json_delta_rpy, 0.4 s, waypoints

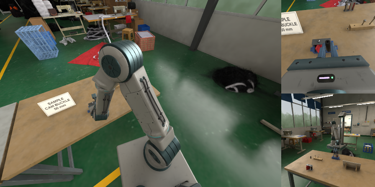R 486 294 96, 82 21 -53, 26 -97 1, 15. Base. Camera -3 125 665, 63 -21 -75, -32 -95 0

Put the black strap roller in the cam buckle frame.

{"arm": {"position": {"x": 3.8, "y": 2.0, "z": -33.1}, "rotation": {"roll": 0.1, "pitch": 0.3, "yaw": 0.3}, "grip": 0.00}}
